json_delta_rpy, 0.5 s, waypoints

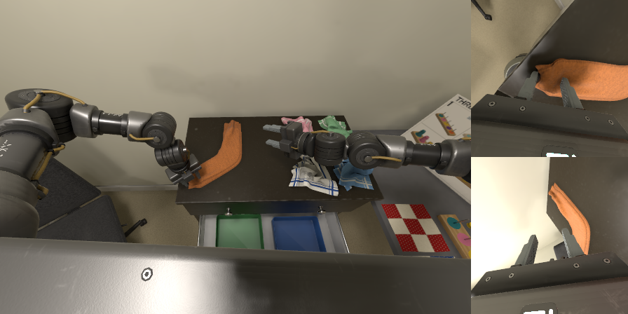R 534 -96 560, 58 68 -45, -37 -27 -89, 49. L 426 189 402, 7 -9 -99, 58 -80 11, 45. Base. Camera 118 4 1051, 54 2 -84, 4 -100 0

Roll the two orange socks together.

{"right": {"position": {"x": 1.4, "y": -0.7, "z": -0.7}, "rotation": {"roll": 0.1, "pitch": 0.0, "yaw": -0.1}}, "left": {"position": {"x": 5.5, "y": -7.8, "z": -0.1}, "rotation": {"roll": -2.4, "pitch": -1.6, "yaw": 0.1}, "grip": 0.28}, "base": {"forward": 0.2, "left": 0.0, "turn_left": 0.0}}
